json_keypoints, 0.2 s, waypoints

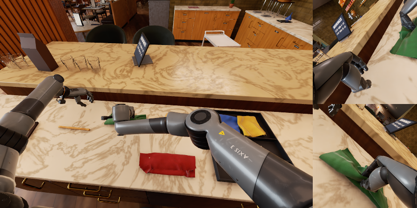R 572 225 32, 1 -1 -100, 99 12 1, 0, tips 16 36 124, 24 50 125, 6 52 124, -13 56 120. L 648 501 76, 8 -5 -100, -83 55 -10, 28, tips 17 -25 123, 26 -69 125, 6 -69 125, -15 -69 121. Base. Head 6 46. Camera 130 8 644, 69 7 -72, 10 -100 0
{"right": {"points": [570.9, 225.9, 151.7, 561.8, 223.9, 31.6, 581.7, 226.3, 31.7], "thumb": [15.8, 35.9, 123.7], "index": [23.7, 49.9, 124.7], "middle": [5.6, 51.8, 124.5], "ring": [-13.4, 56.3, 119.9]}, "left": {"points": [638.4, 507.1, 195.4, 628.5, 514.2, 73.6, 668.2, 487.7, 78.3], "thumb": [16.8, -24.6, 123.2], "index": [25.5, -69.1, 124.5], "middle": [5.6, -69.2, 124.5], "ring": [-14.6, -69.3, 120.9]}, "base": [0.0, 0.0, 0.000], "head": [0.098, 0.799]}

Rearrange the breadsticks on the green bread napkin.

{"right": {"points": [571.1, 225.8, 151.3, 551.6, 222.6, 31.2, 592.2, 227.5, 31.4], "thumb": [16.8, 23.9, 123.7], "index": [24.7, 64.9, 124.7], "middle": [5.6, 65.3, 124.6], "ring": [-14.4, 69.3, 120.9]}, "left": {"points": [638.5, 507.2, 195.3, 628.6, 514.2, 73.5, 668.3, 487.8, 78.2], "thumb": [17.0, -24.6, 123.1], "index": [25.5, -69.2, 124.5], "middle": [5.6, -69.1, 124.6], "ring": [-15.0, -69.2, 121.0]}, "base": [0.1, 0.0, 0.000]}
